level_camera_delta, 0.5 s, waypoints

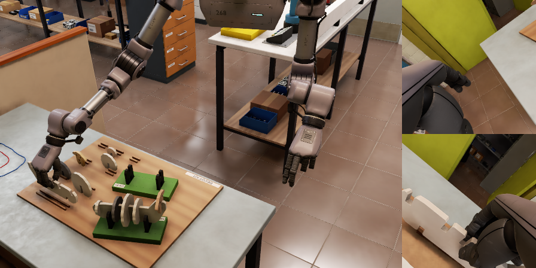R -544 900 1034, -3 100 -5, -50 -6 -86, 2, tips 15 38 124, 21 57 125, 5 55 125, -11 40 59, -27 38 55. L 257 752 897, -2 100 -4, 50 5 86, 96, tips 15 12 123, 26 -105 124, 5 -106 125, -11 -40 66, -27 -38 60. Base. Camera 983, -2 56 83, 100 3 0

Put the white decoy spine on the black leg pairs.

R560410510500490500498t505537479i498481491m500481489r500501497l500501497 L500500500499500500500t500500500i500500500m500500500r500501501l500500501 B500500500
